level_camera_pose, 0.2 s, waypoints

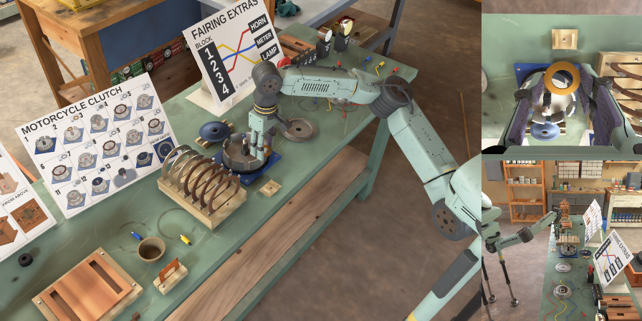R 58 863 889, -1 100 0, -67 0 -74, 47. Base. Camera 1837, -1 72 70, 100 1 0
R514716472499600500433500426047 B500500500

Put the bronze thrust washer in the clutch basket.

R514716472500600500433500426041 B526548462
